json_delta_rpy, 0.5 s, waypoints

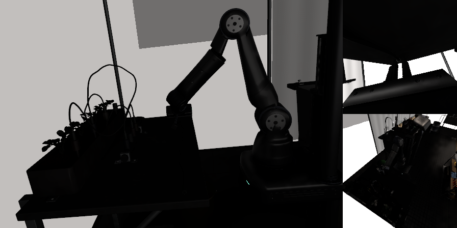R 405 -235 15, 0 -81 -59, 100 0 0, 13. Base. Camera 379 865 348, 6 -96 -27, -99 -3 -11

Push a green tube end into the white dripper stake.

{"arm": {"position": {"x": 3.4, "y": -0.2, "z": 14.7}, "rotation": {"roll": 0.4, "pitch": -0.3, "yaw": 0.2}, "grip": 0.00}}
